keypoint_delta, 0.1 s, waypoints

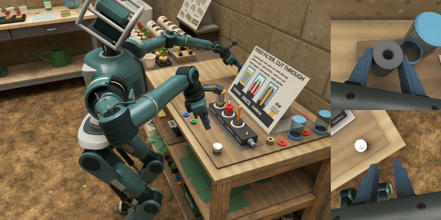R 125 599 802, 34 94 0, -2 1 -100, 23. L 441 746 1583, 76 65 2, 3 0 -100, 38. Base. Camera 834, -2 55 83, 100 4 0

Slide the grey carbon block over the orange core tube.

R500499499500501500500501500 L440440481499500505501500491 B500500500
